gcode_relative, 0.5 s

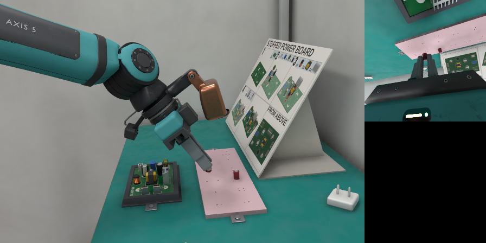R 704 55 75, 49 -26 -83, 46 89 -1, 12. Camera 430 -477 344, 38 88 -29, 90 -42 -8

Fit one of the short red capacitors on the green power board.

G91 G1 X-29.3 Y19.1 Z2.4 A-0.2 B0.3 C31.0 S7.7
